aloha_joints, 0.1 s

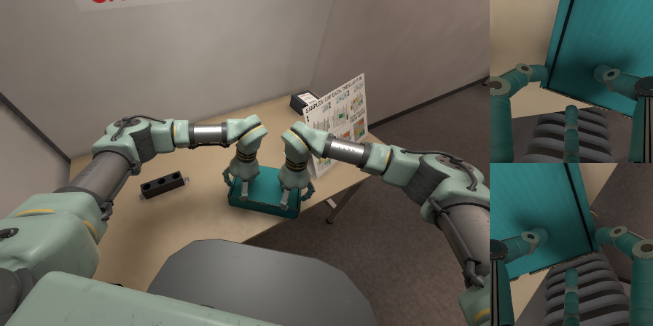R joints 73 20 -89 94 -139 114 0, 456 -72 93, -11 -9 -99, -78 -61 14, 63, tips 0 -39 146, 34 20 146, -34 20 146. L joints 72 23 -88 95 -141 115 -8, 463 100 93, -11 10 -99, 73 -66 -14, 62, tips 0 38 146, 34 -20 146, -34 -20 146. Torso joints 435. Base. Camera 103 15 666, 63 12 -77, 19 -98 0
[1.259, 0.405, -1.532, 1.665, -2.460, 2.005, -0.136, 0.44, 0.000, 0.038, 0.146, 0.034, -0.020, 0.146, -0.034, -0.020, 0.146, 1.270, 0.344, -1.553, 1.649, -2.432, 1.988, -0.003, 0.44, 0.000, -0.039, 0.146, 0.034, 0.020, 0.146, -0.034, 0.020, 0.146, 0.435, 0.000, 0.000, 0.000]

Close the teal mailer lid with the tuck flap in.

[1.259, 0.403, -1.534, 1.662, -2.460, 2.005, -0.137, 0.44, 0.000, 0.039, 0.146, 0.034, -0.019, 0.146, -0.034, -0.020, 0.146, 1.246, 0.388, -1.526, 1.723, -2.462, 1.947, 0.036, 0.45, 0.000, -0.040, 0.146, 0.034, 0.019, 0.146, -0.035, 0.020, 0.147, 0.435, 0.000, 0.000, 0.000]
